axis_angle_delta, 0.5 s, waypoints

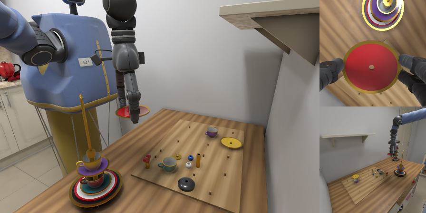R 633 -271 300, 2 1 -100, -77 63 -1, 90, tips 0 -59 177, 15 51 178, -15 54 178. Base. Camera 954 -623 475, -50 79 -35, 85 53 -1

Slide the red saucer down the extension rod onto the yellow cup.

position: -6.4 -5.5 8.6; rotation: -0.45 0.89 -0.11 0.8; gripper: 7.5; thumb: 0.0 1.4 0.0; index: 0.0 -1.0 0.0; middle: 0.0 -1.3 0.0
base: 0.0 0.0 0.0
